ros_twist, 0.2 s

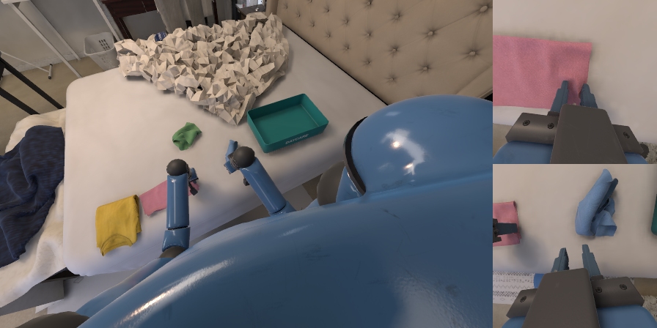R 437 -136 122, 40 7 -91, 17 -98 0, 29. L 501 80 24, 17 1 -98, -4 -100 -2, 26. Base. Camera 88 -29 809, 42 -22 -88, -45 -89 0

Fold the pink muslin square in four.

right_twist: {linear: {x: 0.000, y: 0.000, z: 0.000}, angular: {x: 0.00, y: 0.00, z: 0.00}}
right_gripper: {position: 0.029}
left_twist: {linear: {x: 0.000, y: 0.005, z: -0.002}, angular: {x: -0.01, y: 0.02, z: 0.00}}
left_gripper: {position: 0.026}
cmd_vel: {linear: {x: 0.000, y: 0.000}, angular: {z: 0.00}}
